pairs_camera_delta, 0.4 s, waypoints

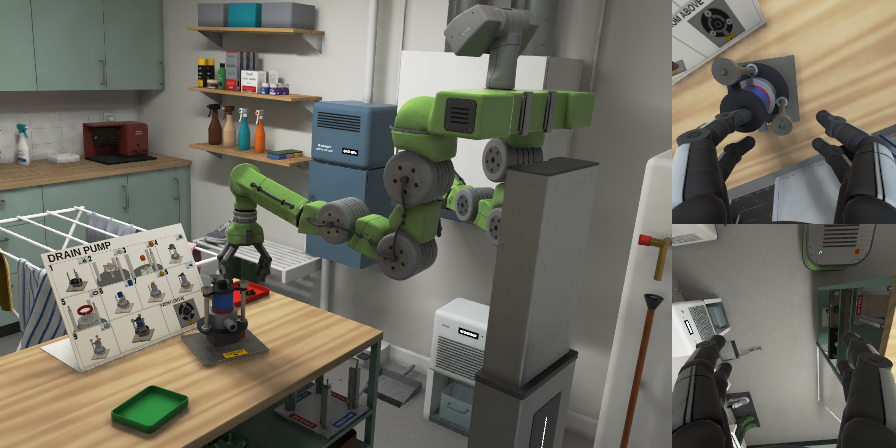R 280 38 1998, -5 96 26, -68 16 -71, 126, tips 18 -74 147, 18 74 147, -18 74 147, -18 -74 147. L -240 136 1602, -5 96 26, 92 -6 39, 71, tips 18 43 147, 18 -44 146, -18 -43 146, -18 43 147. Base. Camera 759, 5 -96 -26

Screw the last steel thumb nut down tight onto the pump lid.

R: position x=+0 y=+0 z=-2 | L: position x=+31 y=-51 z=+10 rotation rx=+1.2 ry=-20.6 rz=-5.5 grip=+1 thumb thumb_x=+0 thumb_y=+1 thumb_z=+0 index index_x=+0 index_y=+0 index_z=+1 middle middle_x=+0 middle_y=+0 middle_z=+0 ring ring_x=+0 ring_y=+0 ring_z=+0 | base forward=+0 left=+0 turn_left=+0.0
